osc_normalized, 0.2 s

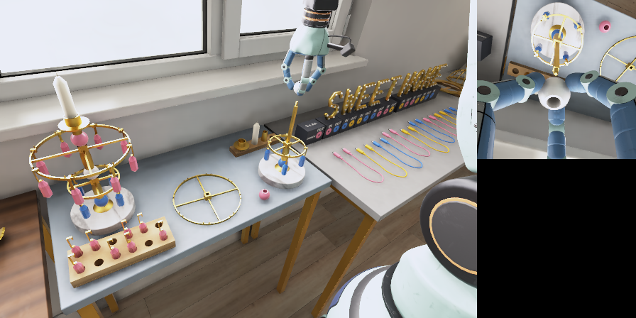R 442 -148 299, 1 -1 -100, 18 98 -1, 25, tips 0 -22 146, 16 9 146, -19 11 146. Base. Camera -16 363 574, 63 -46 -62, -54 -84 7

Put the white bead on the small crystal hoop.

[-0.007, -0.001, -0.062, 0.000, 0.000, 0.000, 0.85, 0.000, -0.017, 0.008, 0.021, 0.015, 0.012, -0.022, 0.004, 0.008, 0.000, 0.000, 0.000]
